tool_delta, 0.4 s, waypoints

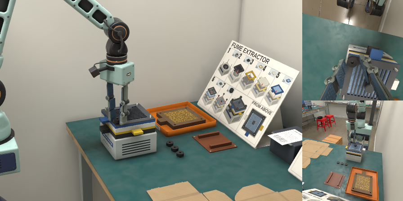R -100 652 1440, 0 100 1, -78 -1 62, 35. Base. Camera 806, 0 38 92, 100 -1 0

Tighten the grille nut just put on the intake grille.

R500500500500500397500 B500500500
